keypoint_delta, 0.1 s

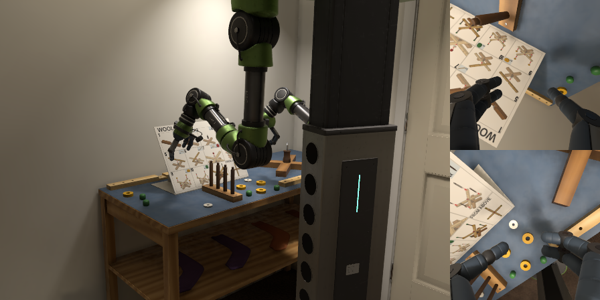R 168 380 1847, -10 98 16, 99 8 9, 46, tips 0 -32 129, 12 31 130, -12 31 130. L -180 364 1629, -20 84 50, -54 33 -77, 74, tips 0 46 145, 12 -45 147, -12 -45 146. Base. Camera 1351, 0 21 98, 100 0 0

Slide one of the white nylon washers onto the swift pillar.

R500529500t500500500i500500500m500500500 L500529500498501496503498503t500500500i500500500m500500500 B500500500
